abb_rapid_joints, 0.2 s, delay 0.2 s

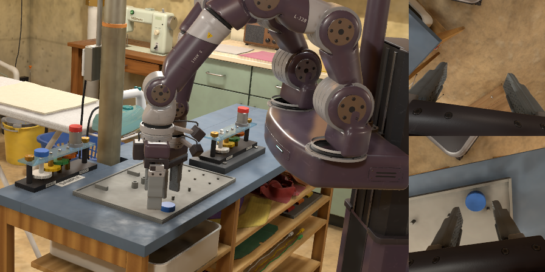R joints -12 29 44 95 -1 12 51, 380 -122 65, -1 0 -100, 62 79 -1, 51. L joints 1 16 42 86 0 36 -1, 444 194 180, 0 0 -100, 0 100 0, 94. Torso joints 821. Base. Camera 551 1513 712, -15 -95 -29, -99 13 8
T_ROB_R: MoveAbsJ [-11.9,28.8,44.1,95.4,-0.9,12.1,50.9], vmax, fine, tool0;
T_ROB_R: g_MoveTo 50.7;
T_ROB_L: MoveAbsJ [0.8,15.9,41.9,86.3,0.0,35.9,-0.8], vmax, fine, tool0;
T_ROB_L: g_MoveTo 94.0;
Set_torso [821.4];
Set_base [0.0,0.0,0.0];

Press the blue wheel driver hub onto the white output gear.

T_ROB_R: MoveAbsJ [-11.9,35.1,45.8,91.3,-1.3,8.2,51.3], vmax, fine, tool0;
T_ROB_L: MoveAbsJ [0.8,15.8,41.9,86.4,0.0,35.9,-0.8], vmax, fine, tool0;
Set_base [-0.1,0.2,0.0];
